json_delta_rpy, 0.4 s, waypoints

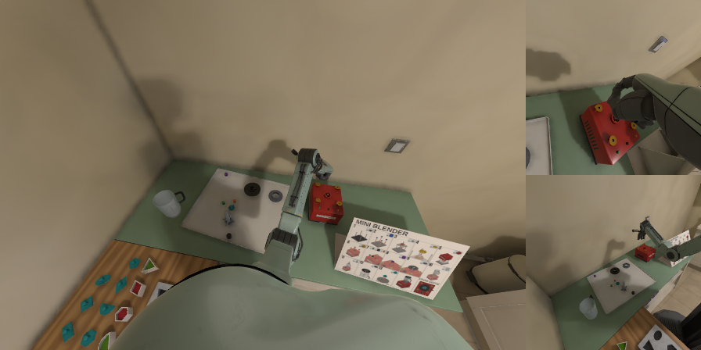R 476 -555 249, 3 0 -100, -1 -100 0, 0, tips 42 93 114, 37 132 145, 7 48 77, -13 45 71. Base. Head -29 49. Camera 98 -38 952, 57 -31 -76, -48 -88 0

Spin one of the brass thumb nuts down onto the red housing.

{"arm": {"position": {"x": -3.3, "y": 11.9, "z": -47.2}, "rotation": {"roll": -0.2, "pitch": 1.1, "yaw": -8.6}, "thumb": {"thumb_x": 0.0, "thumb_y": -0.1, "thumb_z": 0.0}, "index": {"index_x": -0.1, "index_y": -0.2, "index_z": 0.1}, "middle": {"middle_x": 0.0, "middle_y": 0.0, "middle_z": -0.4}, "ring": {"ring_x": -0.1, "ring_y": 0.3, "ring_z": -0.2}}}
